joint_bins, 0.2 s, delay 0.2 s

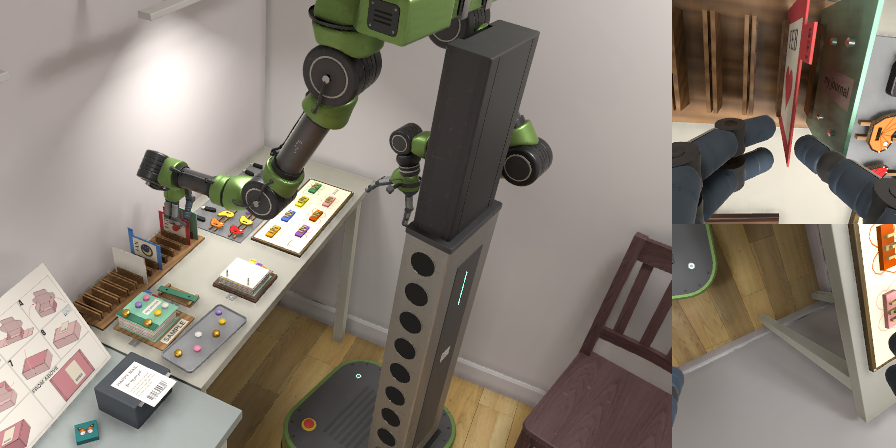R joints 0 -48 132 0 -100 0, 190 -221 129, 41 0 -91, 91 0 41, 126, tips 0 -75 146, 12 74 147, -12 74 147. L joints 11 19 69 46 -87 90, 590 228 104, 2 -9 -100, 23 -97 10, 12, tips 0 15 145, 12 -14 147, -12 -14 146. Torso joints 773. Base. Camera -586 1140 1179, 47 -66 -59, -78 -62 8

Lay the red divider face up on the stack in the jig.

128 128 128 128 128 128 255 128 128 128 128 128 128 128 128 128 128 128 128 128 128 128 25 128 128 128 128 128 128 128 128 128 128 128 128 128
